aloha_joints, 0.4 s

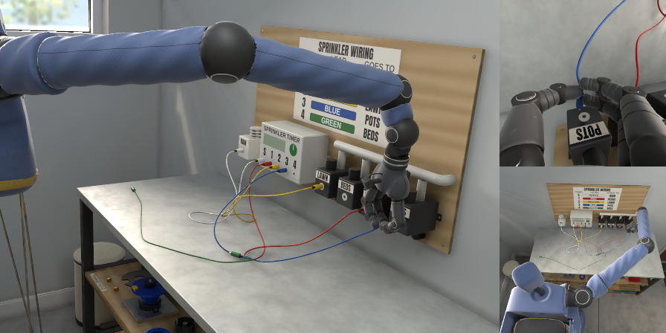R joints 108 54 -129 55 -69 33 13, 874 -730 1066, 10 19 -98, 15 97 21, 0, tips 0 -13 159, 15 4 161, -15 11 161. Torso joints 806. Base. Camera -160 -1661 1583, 53 80 -27, 84 -54 6
[1.884, 0.935, -2.244, 0.959, -1.204, 0.574, 0.229, 0.00, 0.000, -0.013, 0.159, 0.015, 0.004, 0.161, -0.015, 0.011, 0.161, 0.806, 0.000, 0.000, 0.000]

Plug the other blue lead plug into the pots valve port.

[1.887, 0.918, -2.276, 0.935, -1.200, 0.619, 0.093, 0.00, 0.000, -0.004, 0.154, 0.015, -0.004, 0.156, -0.015, 0.003, 0.157, 0.806, 0.000, 0.000, 0.000]
